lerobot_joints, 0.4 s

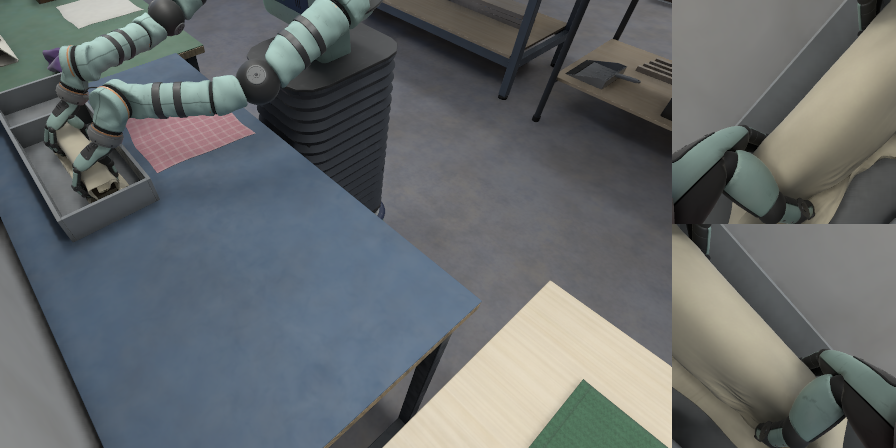R joints 64 11 -24 49 36 -75 52, 689 -95 19, 0 0 -100, 100 0 0, 46, tips 13 11 104, 18 70 105, 4 69 105. L joints 68 15 -40 47 47 -72 59, 689 84 20, 0 0 -100, -100 0 0, 47, tips 13 -10 105, 18 -69 105, 3 -70 105. Torso joints 259. Base. Camera 737 949 679, -43 -50 -75, -76 65 0
{"right_j1.pos": 63.9, "right_j2.pos": 11.0, "right_j3.pos": -24.1, "right_j4.pos": 48.6, "right_j5.pos": 36.1, "right_j6.pos": -75.4, "right_j7.pos": 52.0, "right_grip.pos": 57, "right_thumb_x.pos": 12.8, "right_thumb_y.pos": 11.1, "right_thumb_z.pos": 104.3, "right_index_x.pos": 17.6, "right_index_y.pos": 69.6, "right_index_z.pos": 105.2, "right_middle_x.pos": 3.9, "right_middle_y.pos": 69.4, "right_middle_z.pos": 105.3, "left_j1.pos": 68.5, "left_j2.pos": 15.3, "left_j3.pos": -39.9, "left_j4.pos": 46.7, "left_j5.pos": 46.8, "left_j6.pos": -71.9, "left_j7.pos": 58.6, "left_grip.pos": 59, "left_thumb_x.pos": 13.0, "left_thumb_y.pos": -9.6, "left_thumb_z.pos": 104.8, "left_index_x.pos": 17.6, "left_index_y.pos": -69.3, "left_index_z.pos": 105.4, "left_middle_x.pos": 3.1, "left_middle_y.pos": -69.7, "left_middle_z.pos": 105.1, "t1.pos": 258.9, "forward.pos": 0.0, "left.pos": 0.0, "turn_left.pos": 0.0}

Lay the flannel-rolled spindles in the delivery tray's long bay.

{"right_j1.pos": 64.0, "right_j2.pos": 10.9, "right_j3.pos": -24.1, "right_j4.pos": 48.2, "right_j5.pos": 36.2, "right_j6.pos": -75.3, "right_j7.pos": 51.8, "right_grip.pos": 100, "right_thumb_x.pos": 12.7, "right_thumb_y.pos": -6.3, "right_thumb_z.pos": 104.4, "right_index_x.pos": 17.7, "right_index_y.pos": 86.6, "right_index_z.pos": 104.6, "right_middle_x.pos": 3.3, "right_middle_y.pos": 86.8, "right_middle_z.pos": 105.0, "left_j1.pos": 68.5, "left_j2.pos": 15.3, "left_j3.pos": -39.9, "left_j4.pos": 46.6, "left_j5.pos": 46.7, "left_j6.pos": -71.7, "left_j7.pos": 58.6, "left_grip.pos": 99, "left_thumb_x.pos": 13.0, "left_thumb_y.pos": 8.7, "left_thumb_z.pos": 103.5, "left_index_x.pos": 17.7, "left_index_y.pos": -85.6, "left_index_z.pos": 105.1, "left_middle_x.pos": 3.0, "left_middle_y.pos": -84.2, "left_middle_z.pos": 105.3, "t1.pos": 258.8, "forward.pos": 0.0, "left.pos": 0.1, "turn_left.pos": 0.0}
